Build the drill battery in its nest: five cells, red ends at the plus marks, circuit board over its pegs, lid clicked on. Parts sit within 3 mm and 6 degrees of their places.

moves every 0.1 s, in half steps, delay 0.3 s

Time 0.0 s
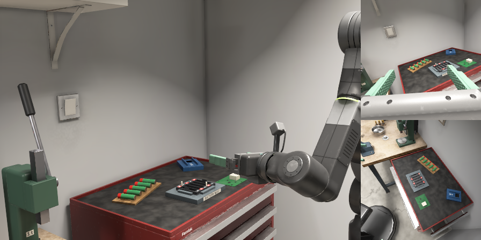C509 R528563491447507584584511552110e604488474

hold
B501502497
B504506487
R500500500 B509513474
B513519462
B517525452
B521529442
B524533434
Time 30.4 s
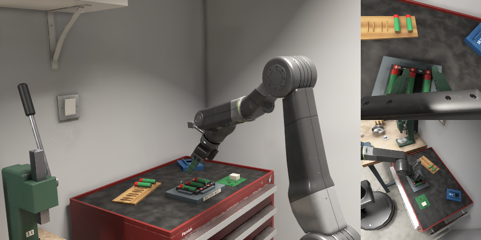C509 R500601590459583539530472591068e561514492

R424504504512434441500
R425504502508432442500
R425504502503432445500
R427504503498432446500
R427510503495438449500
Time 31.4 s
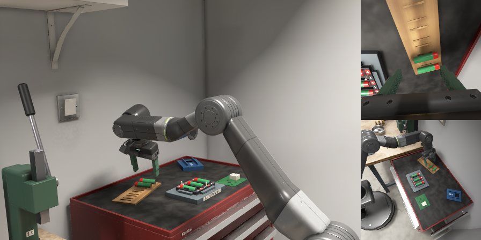C509 R459605591510594532408496539080e518543508

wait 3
R502498499
hold
R504498499
hold
hold
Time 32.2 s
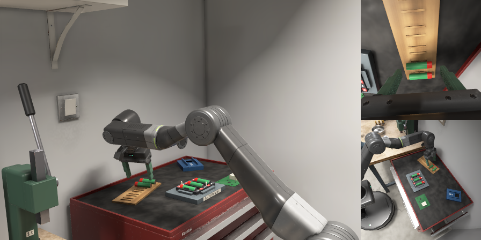C509 R457608592512594532406500534080e516545509

hold
R507514504
R512528510
R510532509
R505528505
R503520503
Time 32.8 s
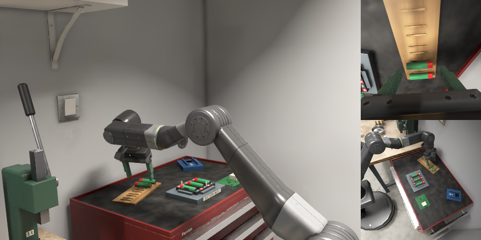C509 R458611592512594532406500534080e517545510

R502512501
R502504499
hold
hold
R502498499500500500460
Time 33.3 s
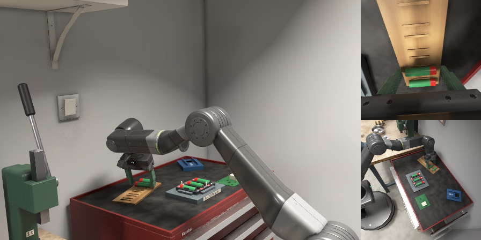C509 R459617594512594532406500534080e516546511

R502498499500500500460
R501500498500500500460
R501500498500500500460
R501500498500500500490
R501500498500500500490
R501500498500500500490
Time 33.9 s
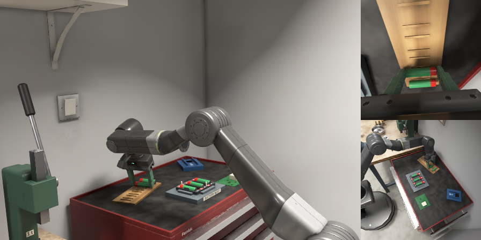C509 R459617594512594532406500534064e516546511

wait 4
R502482499
R502466499500498500500
R509454498499490498500
R514456495495480495500
R523460492491466489500
R530466490487450486500
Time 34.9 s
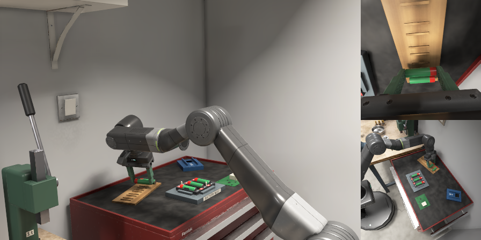C509 R459611594512594532405501531064e517545510

R535476485482436483500
R538480483481428480500
R540486484481424480500
R544490483480422482500
R544494483481420485500
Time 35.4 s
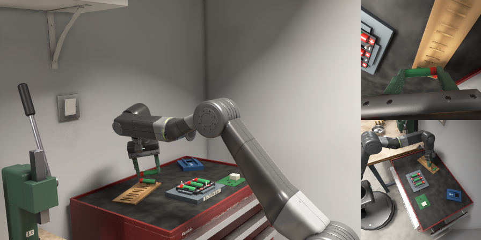C509 R467603591511596525403516481064e523539509

R542494483481420486500
R542496483480420488500
R542496483480418488500
R542496483482418491500
R544498483481420493500
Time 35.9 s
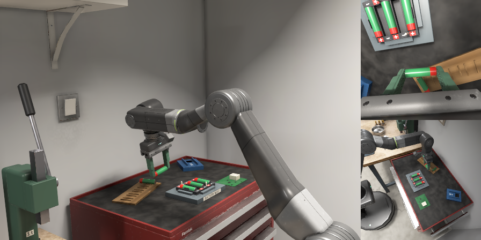C509 R478602587510598515444518419064e531532508

R544496483483420495500
R542496483482418497500
R542496483482418497500
R542500483484418500500
R542502483485424502500
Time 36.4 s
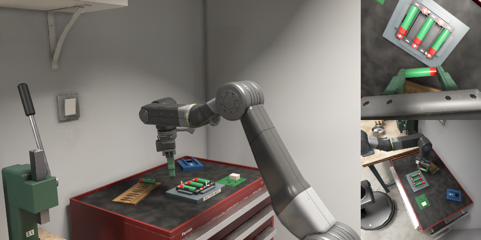C509 R489602583508600504517503402064e539527506

R542504483487434503500
R542508485489448501500
R537514485493464502500
R528522489496480501500
R519524493498492499500
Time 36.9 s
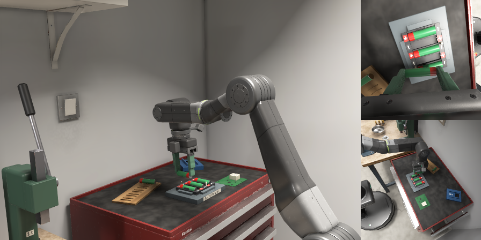C509 R501603579507600496573492432064e545523505

R509516496
hold
hold
hold
hold
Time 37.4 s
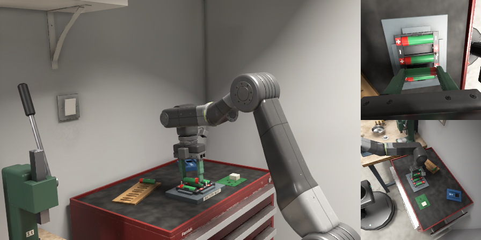C509 R505608577507600494579491440064e547523505

hold
R501506498
R501514498
R499518498
R499514498502498501500
R501510498503498503500
R502508499507500506500
R502506499508500510500
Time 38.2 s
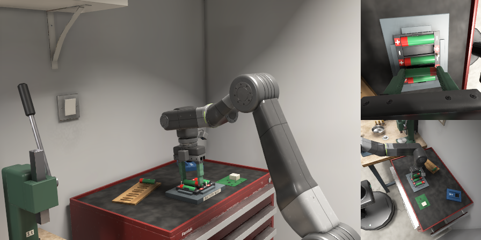C509 R504611577507600494579491440064e546523505

R501504498508500510510
R501502498505500505508
R501500498
hold
hold
